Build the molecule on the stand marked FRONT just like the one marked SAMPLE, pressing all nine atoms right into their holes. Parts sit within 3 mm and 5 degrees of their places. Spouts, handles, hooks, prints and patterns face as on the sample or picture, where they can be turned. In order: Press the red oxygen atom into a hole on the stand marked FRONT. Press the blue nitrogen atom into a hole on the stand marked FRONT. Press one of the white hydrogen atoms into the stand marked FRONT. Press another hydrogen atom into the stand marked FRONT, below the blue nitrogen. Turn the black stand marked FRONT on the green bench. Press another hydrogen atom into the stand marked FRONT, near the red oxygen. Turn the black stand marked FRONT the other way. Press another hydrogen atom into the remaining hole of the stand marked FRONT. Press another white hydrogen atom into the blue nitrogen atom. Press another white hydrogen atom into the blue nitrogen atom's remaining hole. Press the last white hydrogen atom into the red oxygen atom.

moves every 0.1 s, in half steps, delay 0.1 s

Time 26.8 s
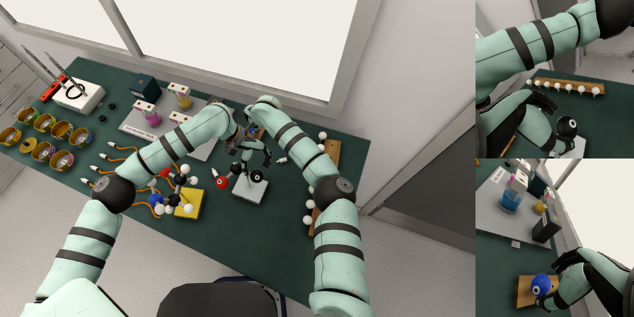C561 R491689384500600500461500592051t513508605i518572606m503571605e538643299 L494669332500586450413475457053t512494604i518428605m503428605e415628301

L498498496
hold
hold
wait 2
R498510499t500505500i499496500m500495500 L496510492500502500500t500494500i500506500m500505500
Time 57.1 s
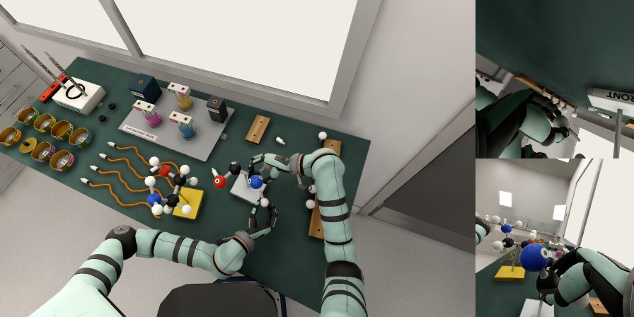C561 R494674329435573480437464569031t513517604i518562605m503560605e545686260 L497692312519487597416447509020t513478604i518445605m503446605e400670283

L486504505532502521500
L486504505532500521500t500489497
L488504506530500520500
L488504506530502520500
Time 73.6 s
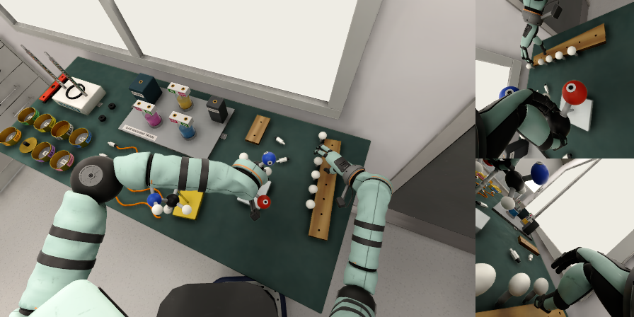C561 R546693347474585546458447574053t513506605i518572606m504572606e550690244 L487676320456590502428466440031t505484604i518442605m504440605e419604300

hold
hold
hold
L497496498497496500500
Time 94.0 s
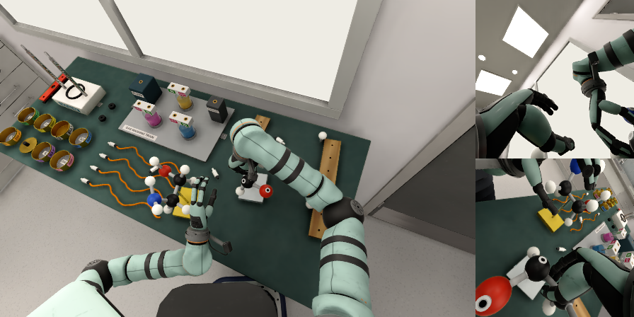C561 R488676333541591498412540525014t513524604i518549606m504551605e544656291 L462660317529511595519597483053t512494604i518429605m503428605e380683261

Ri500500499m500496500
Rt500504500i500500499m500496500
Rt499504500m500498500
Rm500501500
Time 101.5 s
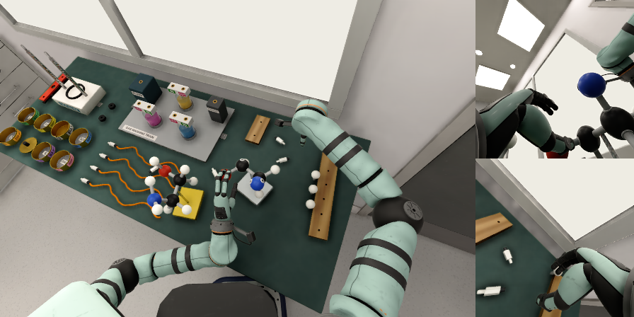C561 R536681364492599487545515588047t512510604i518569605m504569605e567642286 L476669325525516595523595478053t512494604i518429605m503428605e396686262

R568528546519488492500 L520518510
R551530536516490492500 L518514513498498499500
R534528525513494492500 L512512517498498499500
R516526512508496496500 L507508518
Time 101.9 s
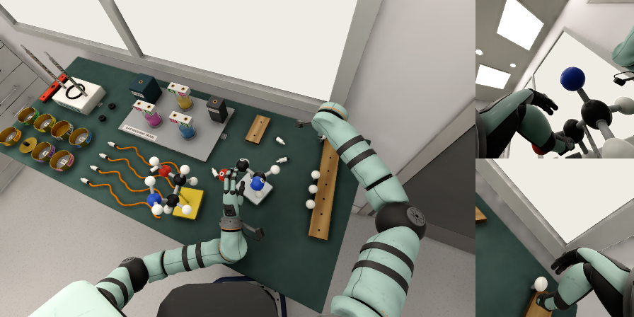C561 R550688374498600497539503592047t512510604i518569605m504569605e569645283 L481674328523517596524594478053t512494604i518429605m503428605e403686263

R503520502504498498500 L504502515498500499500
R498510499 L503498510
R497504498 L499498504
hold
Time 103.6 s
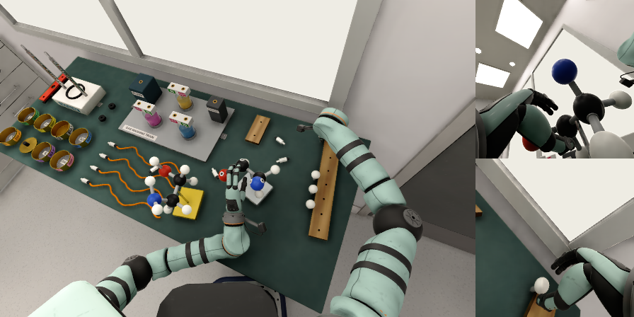C561 R552693375500600500538500593046t512510604i518569605m504569605e568647283 L482675331523518596524594477052t512494604i518429605m503428605e406686264

R498524499t500505500i500495500m500495500 L503502522502496501500t500495500i500505500m500505500
R500518497t500504500i500495500m500495500 L502502517t500496500i500505500m500505500
R498508496m500495500 L500498510500498500500t500496500i500505500m500505500
Rt500503500i500496500m500495500 L499496502t500496500i500505500m500505500
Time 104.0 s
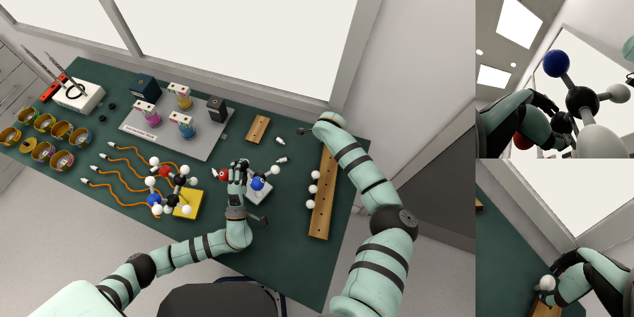C561 R552698376500600500538500593035t512516604i518563605m504563605e567649283 L483676336520517596525594479040t512488604i518435605m503434605e409685266

Rt500503500i500496500m500495500 Lt500496500i500499500m500505500
Rt500503500i500496500m500495500 Lt500501500i500499500m500505500
Rt500504500i500496500m500495500 Lt500496499i500504499m500501499
Ri500496500m500495500 Lt501490499i500508499m500503499
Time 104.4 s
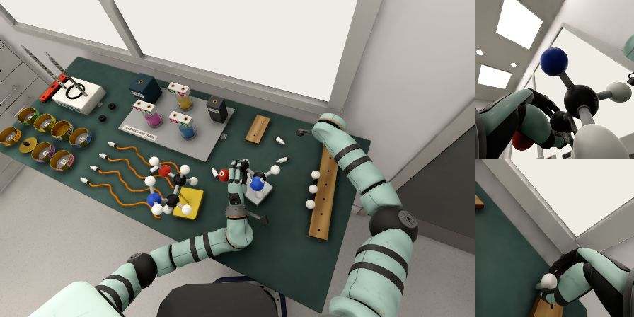C561 R552698375500600500538500593026t513519604i518558605m504557605e567649283 L483676337520516597525594479036t513486605i518436605m503438606e409684266

Rt500504500i500496500m500495500 Lt501488498i500509499
Rt500499500i500496500m500501500 Lt501488498m500504499
Ri500496500 Lt500488498i499509499m500505499
Rt500503499i499500500m500498499 Li499509498
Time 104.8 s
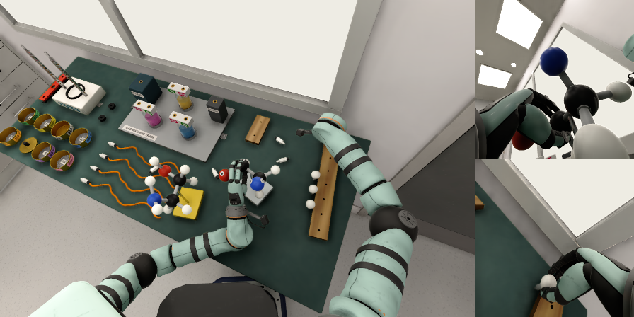C561 R552698375500600500538500593022t513520605i518554605m504554606e567649283 L483676337520516597525594479033t513484604i518438605m503438605e409684266

Rt501511498i500497499m500495499 Lt500488498i499510498
R498492499t501513498i500496499 Lt501487498
R497482498t501512498i500494498 Lt501485497i500510498m501506499
R489468494496494502500m500495498 Lt501483496i500511497m501506498
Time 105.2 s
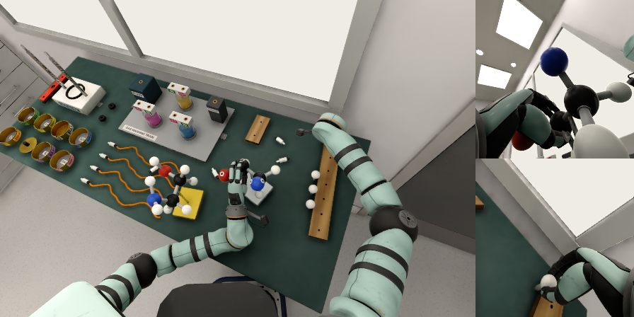C561 R552698375500600500538500593020t513522604i518554605m504554606e567649283 L483676337520516597525594479033t513484604i518438605m503439605e409684266

R474456491492488504500t501511497i499492497m500493497
R454450485490484507500i500493498m500493498
R436450479486478509500 Li499511498
R426454475483474510500t500514496i500493498
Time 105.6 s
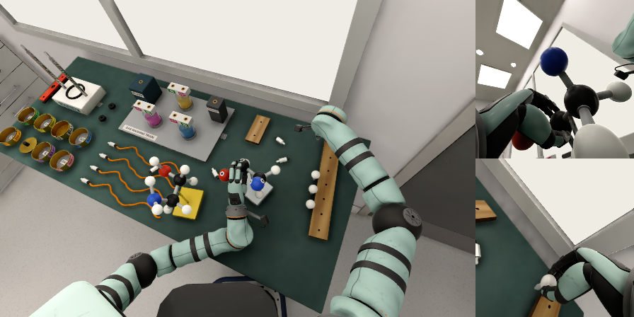C561 R546690374497600495530506595019t513522604i517553605m503554605e567646284 L483676337520517597525594479033t513484604i518438605m504439605e409684266

R424454475482474511500t500515496i499492498m500493498
R421454475482474511500t501517495i499490497m500492497
R421454475482474511500
R421454475482474511500
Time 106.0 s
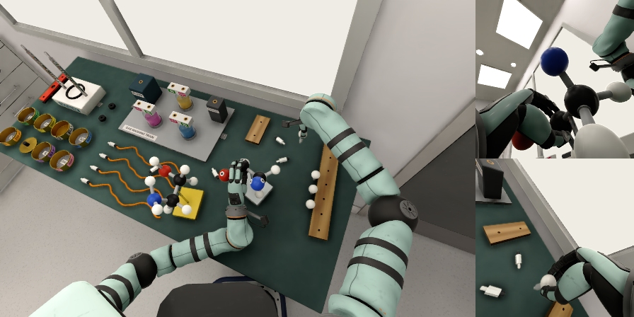C561 R530681368492598481511520597018t513522604i517553605m503553606e564642287 L483676337520517597525594479033t513484604i518438605m504439605e409684266

R424456475483474512500t501517495i500491497
R424456475483474512500
R424456475482474511500
R422456474482474511500
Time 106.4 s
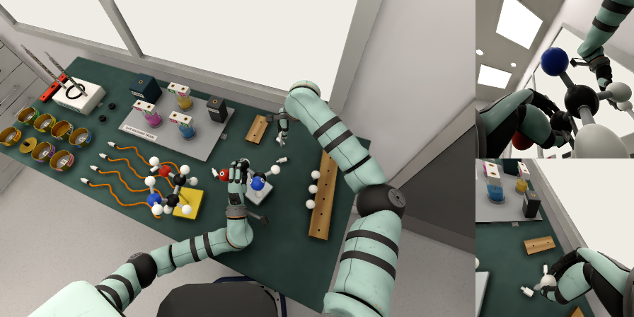C561 R513671363489594467489532594018t513522604i518553605m503553606e558638293 L483676337520517597525594479033t513484604i518438605m504439605e409684266

R422456474482474511500
R424458475482474511500
R426460475484474511500
R435468473486478509500
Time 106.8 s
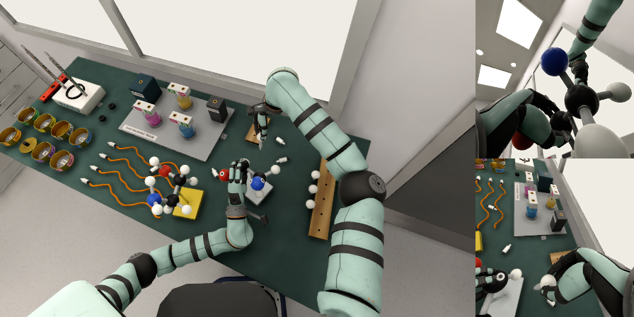C561 R496662357489587452468543584018t513522604i518553605m503553606e548632299 L483676337520517597525594479033t513484604i518438605m504439605e409684266

R445478473487480508500
R462494477491486506500
R480506480495494504500
R491508486498498503500
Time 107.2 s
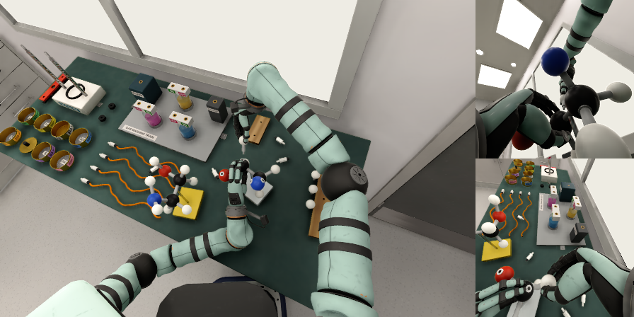C561 R484658351492581442453548574018t513522604i518553605m503553606e540631301 L483676337520517597525594479033t513484604i518438605m504439605e409684266

R499504492
R499502494
hold
hold
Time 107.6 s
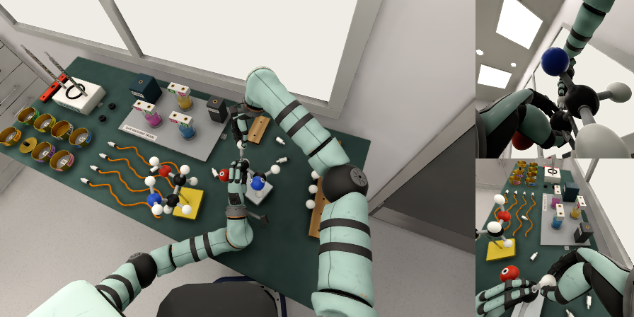C561 R484660350492581441452548573018t513522604i518553605m503553606e541632301 L483676337520517597525594479033t513484604i518438605m504439605e409684266

hold
hold
Rt500516495m501492496
R500498497
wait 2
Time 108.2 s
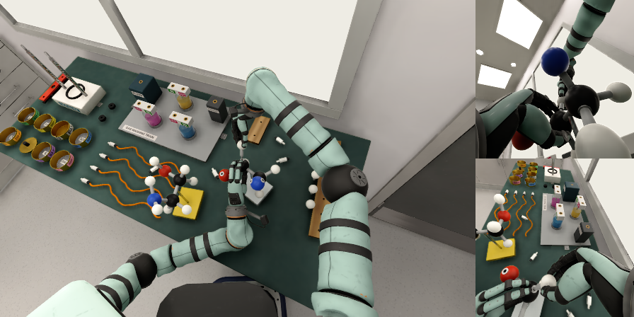C561 R484660350492581441452548573018t512522604i518552605m503553605e541632301 L483676337520517597525594479033t513484604i518438605m504439605e409684266

R498498499505498496500
R498498499508496493500
R498500496
R498502493
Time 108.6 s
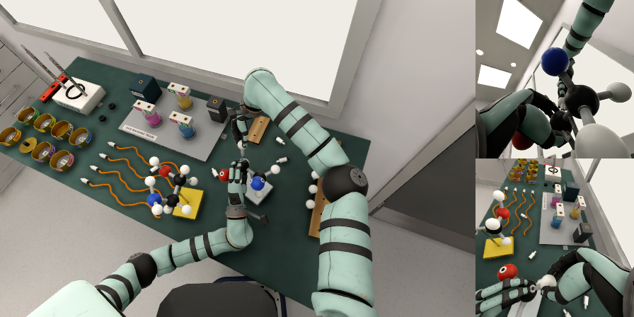C561 R484660350495583444452547574018t512522604i518552605m503553605e541632301 L483676337520517597525594479033t513484604i518438605m504439605e409684266

R497506490
R497506490
R498504493
hold
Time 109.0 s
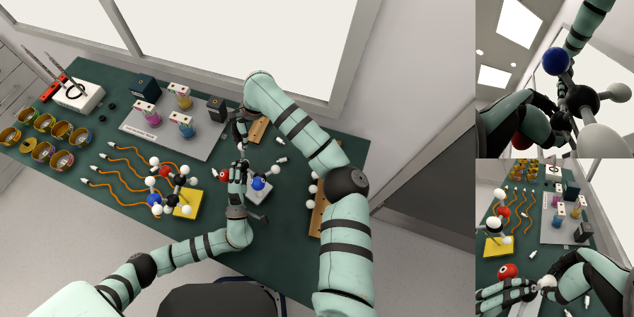C561 R484661349495583444452547574018t512522604i518552605m503553605e542633301 L483676336520516597525594479033t513484604i518438605m504439605e409684266

hold
hold
R499494502
R498488506
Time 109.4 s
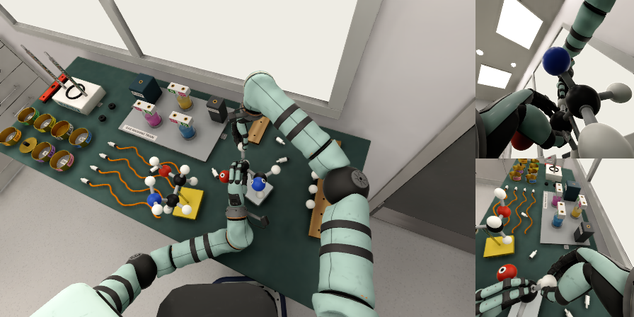C561 R484661349495583444452547574018t512522604i518552605m503553605e541632301 L483676336520516597525594479033t513484604i518438605m504439605e409685266

hold
R497494500
hold
R500496497 Lt500484497
R500496497502498501500
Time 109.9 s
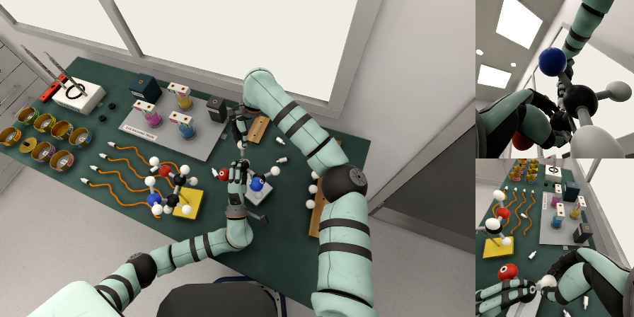C561 R484660350495583444452547574018t512522604i518552605m503553605e541632301 L483676336520517597525594479032t513484604i518438605m504439605e409684266

R500496497503488510500
R498496499502476517500
R498498499503470520500
R498498496503470520500
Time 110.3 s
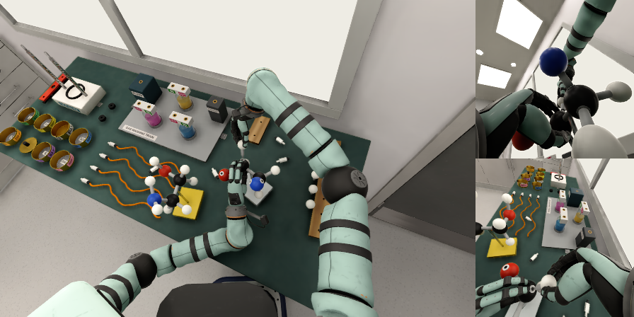C561 R484660350495583445442543570018t512522604i518552605m503553605e541633301 L483676337520517597525594479033t513484604i518438605m504439605e409684266

R498496496502470521500
R498496496502470521500t502517496i499492497
R500496497503470520500
R498496496503472520500
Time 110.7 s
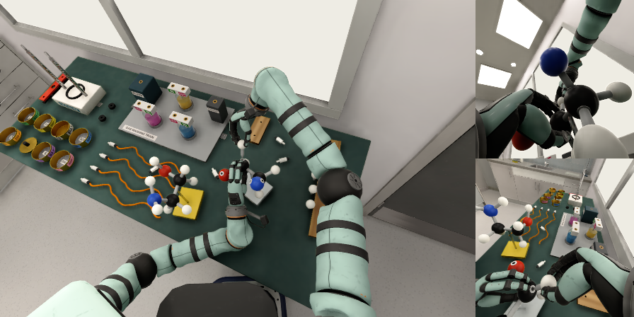C561 R484660350494583445422531554018t512522604i518552605m503553605e539636301 L483676337520517597525594479033t513484604i518438605m504439605e409684266

R498496496502484511500
hold
R500496497500500500500
hold
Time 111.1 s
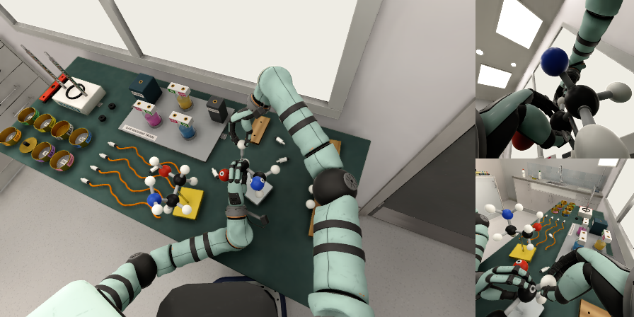C561 R484660350494583445413523544018t512522605i518552605m503553605e537636301 L483676337520517597525594479032t513484604i518438605m504439605e409684266

R500498497500502497500
R498498499499512492500
R498498499498524483500
R500498497498530479500
R497496498498530479500
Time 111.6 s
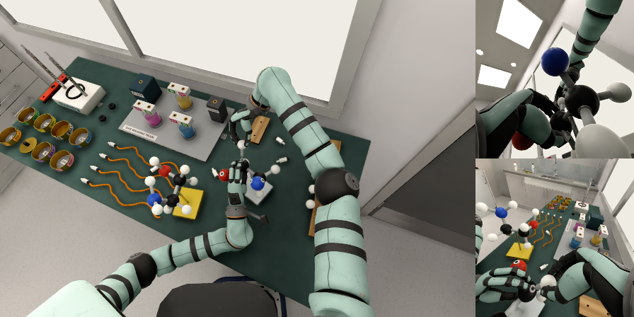C561 R484660350494583445421531554018t512522605i518552605m503553605e539635301 L483676337520517597525594479032t513484604i518438605m504439605e409684266

R497496498498530479500
R498498499498530479500
R498498499497528480500
R498496499499526482500
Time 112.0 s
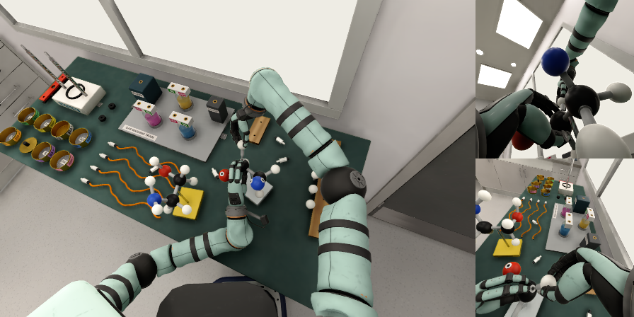C561 R484660350495583445439541567018t512522605i518552605m503553605e541633301 L483676337520517597525594479032t513484604i518438605m504439605e409684266

R500496497500518487500
hold
hold
hold
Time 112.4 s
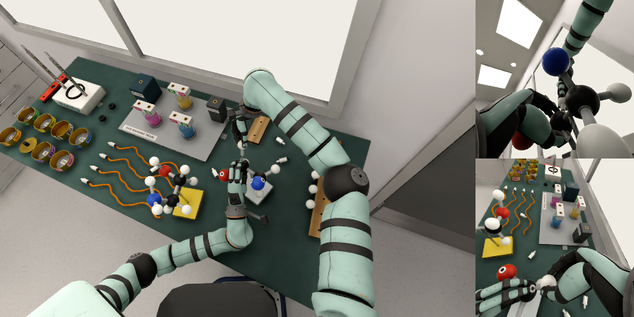C561 R484660350495583444452547574018t512522605i518552605m503553605e541631301 L483676337520517597525594479032t513484604i518438605m504439605e409684266

R496498499492498501500
R496498499484498501500
R495500496489500502500
R496504495
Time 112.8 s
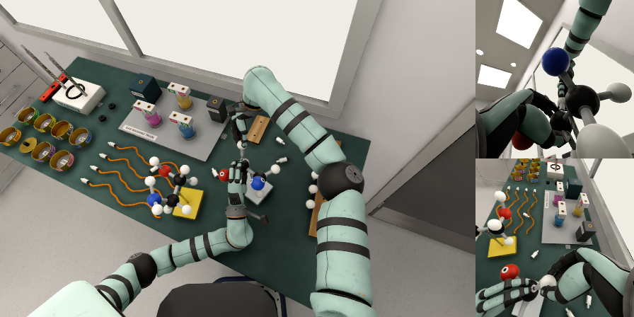C561 R484661350495578438451552570018t512522605i518552605m503553605e538630302 L483676337520517597525594479033t513484604i518438605m504439605e409684266

R499506492
R497504490
R498502493
hold
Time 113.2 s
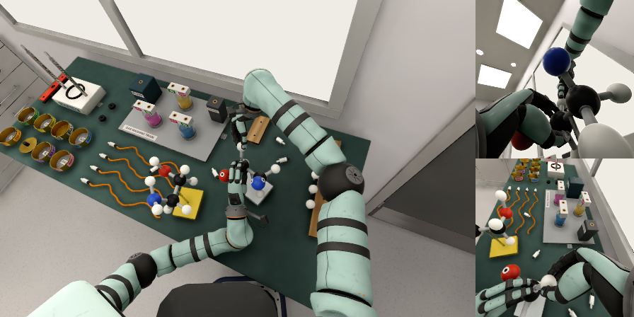C561 R483662349495578438451552570018t512522605i518552605m503553605e539631302 L483676336520517597525594479033t513484604i518438605m504439605e409684266

hold
hold
R499504494
R498506493
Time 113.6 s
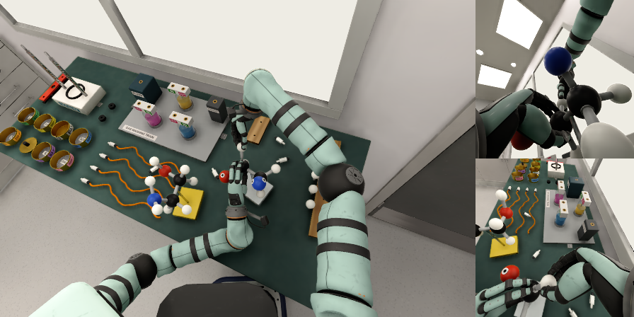C561 R483662349495578438451552570018t512522605i518552605m503553605e539631302 L483676336520516597525594479033t513484604i518438605m504439605e409685266

R498506493
hold
hold
Lt499483496m500505499
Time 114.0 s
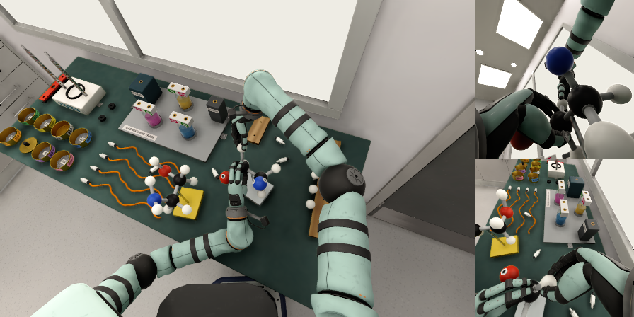C561 R483662349495578438451552570018t512522605i518552605m503553605e539631302 L483676336520516597525594479033t513484605i518438605m504439605e409685265

Rt502521493i499490497m501491496 Lt499479495i500514497m500506499
R496508492502500497500t503527489i499486494m501489495 L497498508498500499500t501467488i499522493m500510497
R496512489504498495500t503528489i499485494 Lt502461483i499527490m500513496
R497514488t503529489m501488495 L497500510t502460482i499527490m500514496
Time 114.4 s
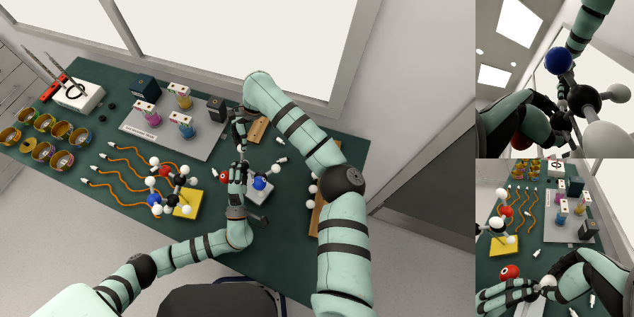C561 R483663348496579439452552571018t513522604i517552604m504553605e539631301 L483676336520517596526594478032t513484604i518439605m503440605e409685265

R498516489498500499500t503532487i500483494 L496500512500502500500
R500520490497502498500t504533486i500482493m500488496 L496498515t502461483m501513496
R499522492t504532487m499489496 L497500518t501463485i496523492m501511497
Rt504531487i498484493 Lt502465487i495521493
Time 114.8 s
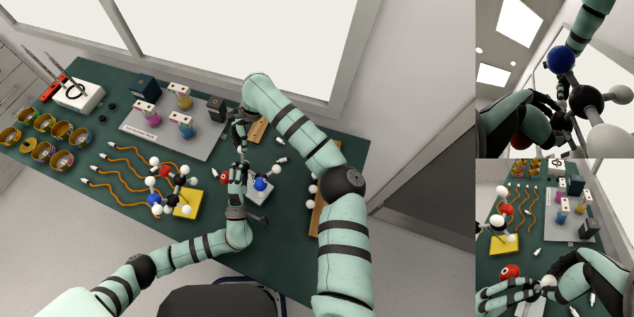C561 R483663348497579439453553571017t512522604i519551605m504553605e540632301 L483676336521517596526594478031t514484604i522441605m503441604e409684266

Rt503529489i498485494m500490496 L498500516t502469489i496519494m500509497
R500516493497500500500t503526490i498487494 L498500516t502472491i498518495m500509497
Rt503525491i499487495m501491497 Lt502473492i499517495m500508497
Rt503524492i498488496m501492497 Li498516496m501508498
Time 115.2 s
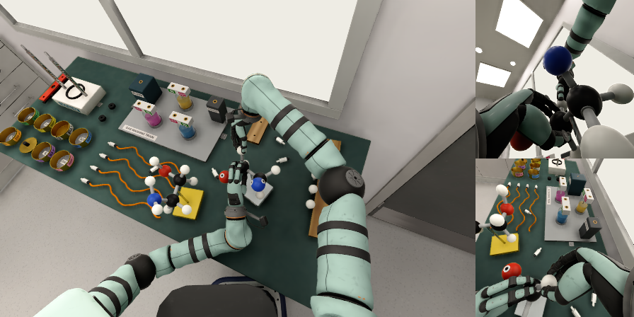C561 R483664347496578438453553570017t512521604i518551604m503552605e539632301 L483675336522517596526594478032t513485604i519440605m503441604e409684266

R499512494500500500500t502518495i499492497m501494498 L498500513t501479495i498513497m500506498
R498504496503498500500t501507499i500497499m500498499 L498500506t500493499i500504499m500502500
R498498499503498500500t500499500i501500500m500501500 L498498499503498500500t500501500i501500500m499500500
R498496499t500499500i501501500 L498498499t500502500i501499500m500499500
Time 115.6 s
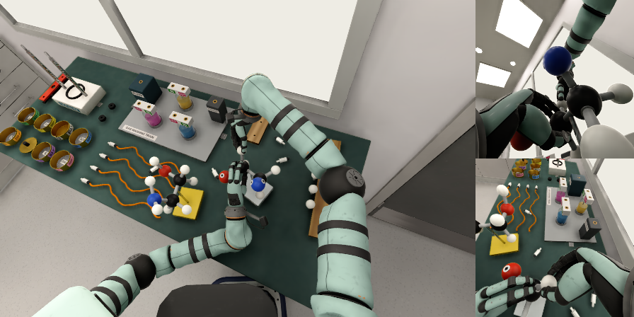C561 R483664347497579439452552570019t512520605i518551604m503553605e540632301 L483676336521517596525594478033t513485604i519439605m503440605e409685266

R500496497502500501500t500499500i500502500m500502500 L500498497t500502500i500499500m500499500
R500492500t500499500i500503500m500503500 L497496490t500502500i500498500m500498500
R499484504t500496499i500506500m500507500 L496494482t500506500i500495500m500495500
R502472514503500500500t500491499i500512500m500512500 L492490467502498504500t500508500i499490500m500489500e486504495
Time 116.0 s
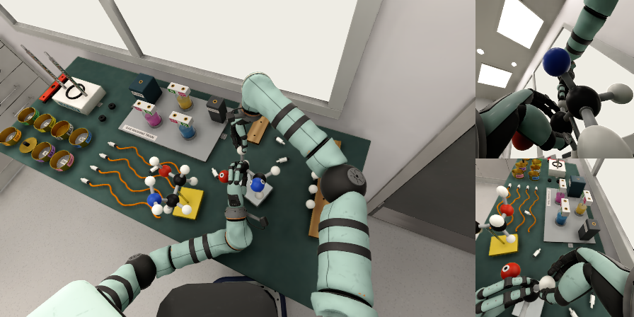C561 R483663348496579439452552571024t512518605i518554604m503555605e540632301 L482675335521516596526594479038t513488604i519437605m503438605e409685265

R507464520507500500500i499514501m500513501 L492484454504496511500t500506500i499492500m500491500
R520474510515500504500t501494500m501510500 L497478458507492520500
R532490497519502504500m501505500 L503472470511488528500t499500500i499499500
R541504488522502504500e555534477 L507470480513486530500
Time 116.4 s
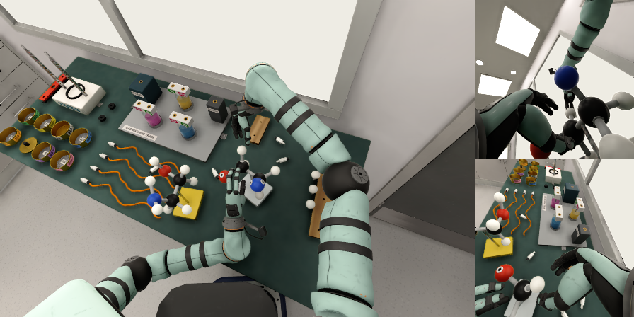C561 R487658351495585447451544576046t513509604i518568605m503569605e545630300 L481671326513514598513598485053t513494604i518428605m503428605e406686264

R545512484522502504500i500501500 L508470486514484531500
R543514482522502504500 L508470486513484532500m501500500
R542514481522502504500 L507468488512486531500
R540514480521500506500 L506470489512486531500
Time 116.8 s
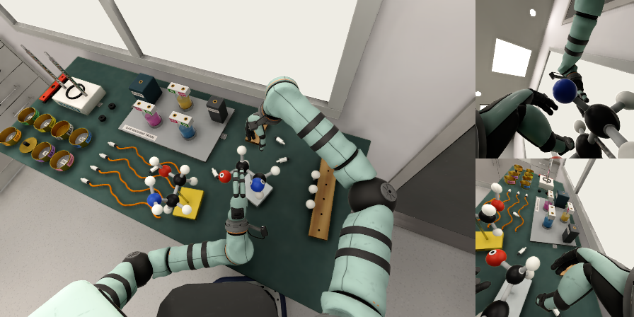C561 R496661349492592461451530582047t513509604i518569605m504569605e555636295 L483665324500507600493600493053t512493604i518428605m503428605e406684266

R540516480521500506500 L506470492512486531500e501480528
R542518481522502504500 L506470492512486531500
R542518481522502504500 L506470492512486531500
R540518480521502506500 L506470492510486533500
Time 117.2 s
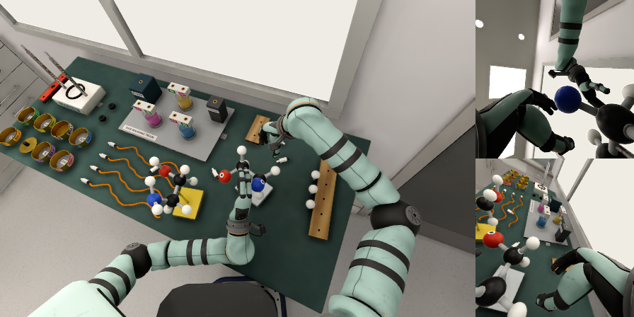C561 R505665346488597478451514586047t513509604i518569605m504569605e567644285 L484659322489497599469595500053t512493604i518428605m504428605e407680272

R540518480521500506500 L506472492510486533500
R542520481522500504500 L506474492509486532500
R542522481522502504500e525542441 L506474495509486532500
R540522480522502504500 L506478495509486532500
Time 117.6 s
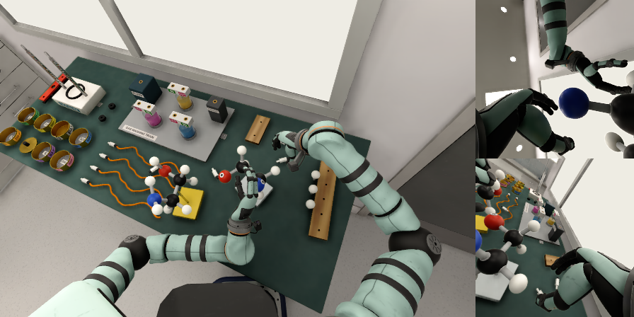C561 R515670342484599494452497587047t513509604i518569605m504569605e575652272 L486653321481486597447585502053t512493604i518428605m504428605e407676276

R539522482522502504500 L506480495509488532500e498474526
R540524483522502504500 L508484493508488533500e500474527
R542524481521500506500 L509490492508486533500e503478520
R542524481521500506500 L510498487509486532500
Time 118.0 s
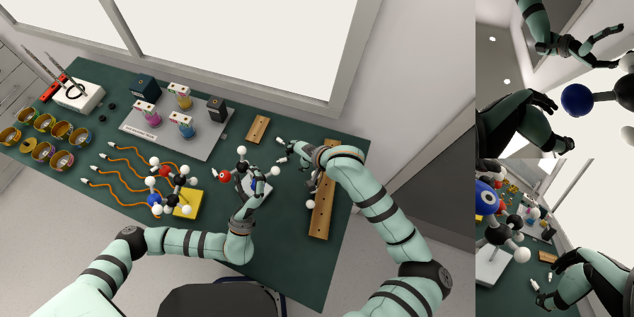C561 R524676339480597511453480586047t513509604i518569605m504569605e580661258 L488650320476474594427568501053t512493604i518428605m504428605e407671282

R540526480522502504500 L512510484509486532500
R543528480522502504500 L516528479510486533500
R543528480522502504500 L520542473509486532500
R540530483522502504500 L523556470510486530500
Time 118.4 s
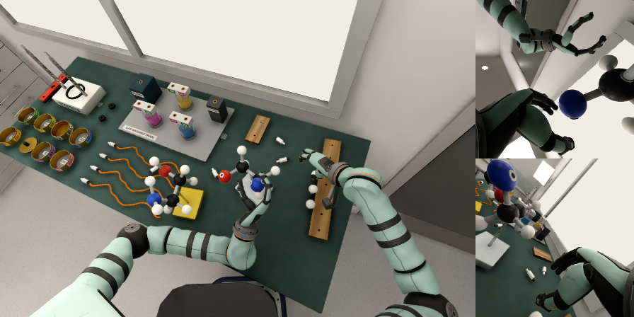C561 R535683335476593529455463581047t513509604i518569605m504569605e581670238 L492655315474459588411546495053t512493604i518428605m504428605e410670282

R538530483522502504500 L523562470510488527500e528514483
R531530488520502503500 L518556476508488526500
R522528494518500503500 L513546482506490522500
R513526500512500501500 L506526495504494515500
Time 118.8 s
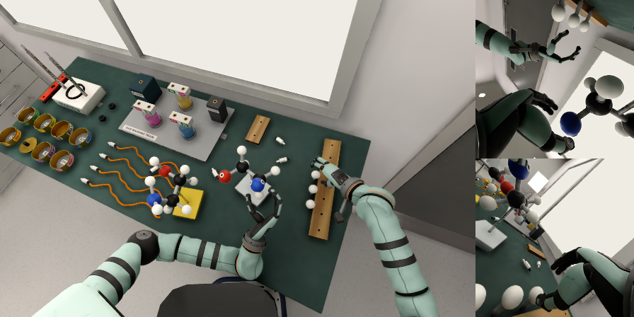C561 R542690334474586543457449575047t513509604i518569605m504569605e577675228 L497668310476448582405528489053t512493604i518428605m504428605e415673278

R502522504507502500500e479520494 L500504507501496508500
R496514505e483516502 L496496509500498503500
R496504502 L495494506
R496500499
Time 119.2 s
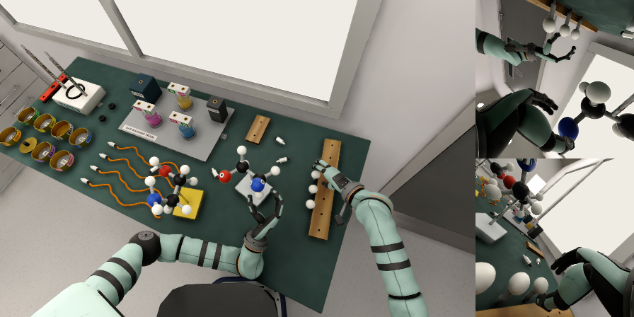C561 R543694335474585546458447574047t513509604i518569605m504569605e575678227 L497669312476447581404524488053t512493604i518428605m504428605e415673279

hold
hold
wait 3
R498494499
hold
